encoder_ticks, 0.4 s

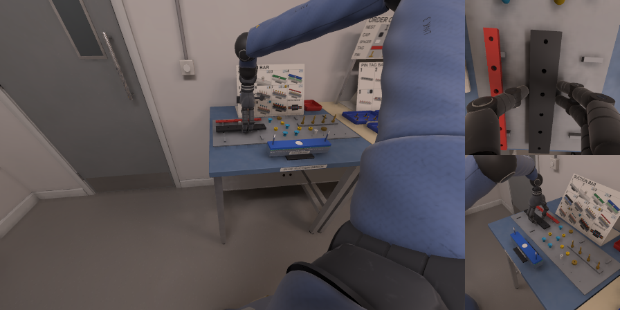R joints -39 137 30 101 -65 31 -22, 756 -456 27, -1 -1 -100, -93 38 0, 52, tips 0 -38 176, 15 36 178, -15 36 178. Torso joints 457. Base. Camera 131 -47 426, 69 -36 -63, -47 -88 0
1608,3611,2393,3193,1310,2396,1795,52,0,-38,176,15,36,178,-15,36,178,457,0,0,2048

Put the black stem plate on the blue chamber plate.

1607,3609,2393,3196,1312,2393,1797,29,0,-7,166,15,10,172,-15,11,172,457,0,0,2048
